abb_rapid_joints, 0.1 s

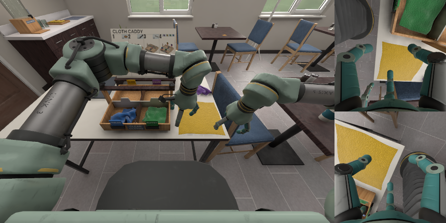R joints 105 61 -105 133 -129 98 55, 410 -280 108, 21 -4 -98, -95 21 -21, 93, tips 0 -55 147, 47 27 147, -47 27 147. L joints 102 2 -95 97 -118 107 101, 437 -62 141, 9 8 -99, 75 66 12, 88, tips 0 52 147, 45 -26 147, -45 -26 147. Torso joints 352. Base. Head 0 48. Camera 105 -3 535, 67 0 -75, 0 -100 0
T_ROB_R: MoveAbsJ [104.9,60.6,-105.4,133.5,-129.0,98.4,55.4], vmax, fine, tool0;
T_ROB_R: g_MoveTo 93.0;
T_ROB_R: Set_thumb [0.0,-55.0,147.0];
T_ROB_R: Set_index [47.0,27.1,147.0];
T_ROB_R: Set_middle [-47.1,27.0,146.9];
T_ROB_L: MoveAbsJ [102.5,2.1,-95.4,97.1,-117.6,107.2,101.3], vmax, fine, tool0;
T_ROB_L: g_MoveTo 87.5;
T_ROB_L: Set_thumb [0.0,52.1,146.6];
T_ROB_L: Set_index [44.6,-25.9,146.7];
T_ROB_L: Set_middle [-44.6,-25.9,146.6];
Set_torso [352.3];
Set_base [0.0,0.0,0.0];
Set_head [0.0,48.0];

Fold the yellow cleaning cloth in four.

T_ROB_R: MoveAbsJ [101.7,62.0,-107.1,136.6,-135.9,94.8,56.3], vmax, fine, tool0;
T_ROB_R: g_MoveTo 100.5;
T_ROB_R: Set_thumb [0.0,-58.6,147.0];
T_ROB_R: Set_index [49.9,28.5,147.0];
T_ROB_R: Set_middle [-50.1,28.4,146.9];
T_ROB_L: MoveAbsJ [102.2,-0.5,-97.6,99.8,-120.1,104.5,97.2], vmax, fine, tool0;
T_ROB_L: g_MoveTo 94.5;
T_ROB_L: Set_thumb [0.0,54.4,146.6];
T_ROB_L: Set_index [48.2,-27.7,146.7];
T_ROB_L: Set_middle [-48.3,-27.6,146.6];
Set_base [0.0,0.2,0.0];
